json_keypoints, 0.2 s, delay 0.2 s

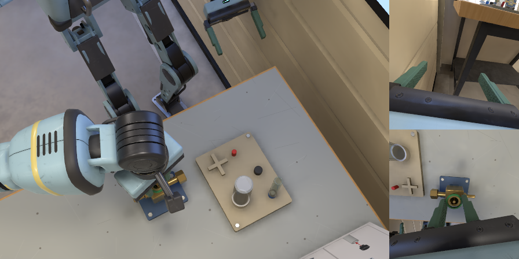R 490 -211 949, 0 0 -100, 13 -99 0, 32. L 256 198 738, 92 -25 -29, -27 -96 -4, 110. Camera 742 -283 1789, -32 21 -92, 61 79 -3
{"right": {"points": [489.3, -211.0, 1068.9, 486.1, -185.1, 948.9, 493.0, -236.9, 948.9]}, "left": {"points": [144.8, 227.9, 773.2, 238.2, 135.6, 735.9, 273.2, 260.7, 740.8]}}

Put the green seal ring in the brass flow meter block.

{"right": {"points": [489.3, -210.8, 1064.4, 488.3, -200.9, 944.4, 490.9, -220.8, 944.4]}}
